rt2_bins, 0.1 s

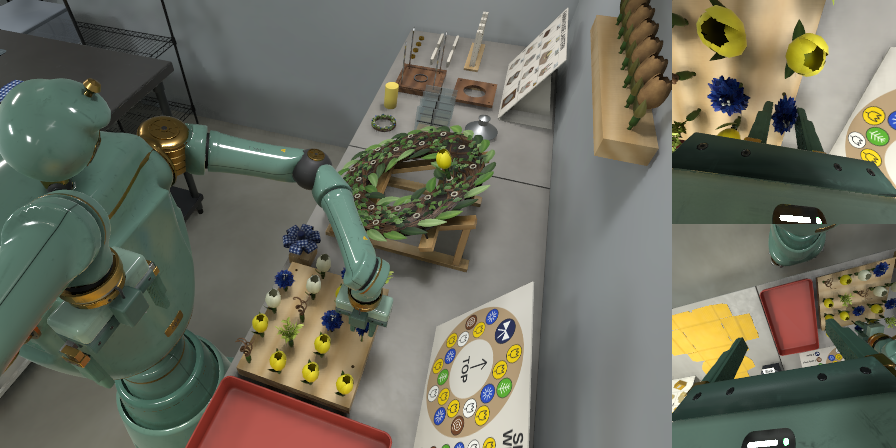R 308 -165 432, 0 0 -100, 0 100 0, 110. L 536 146 66, 0 0 -100, 100 1 0, 31. Base. Camera 662 -338 971, -24 62 -75, 94 35 -1

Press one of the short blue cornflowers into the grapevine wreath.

0 128 128 128 128 128 128 0 128 128 137 128 128 128 190 128 128 128
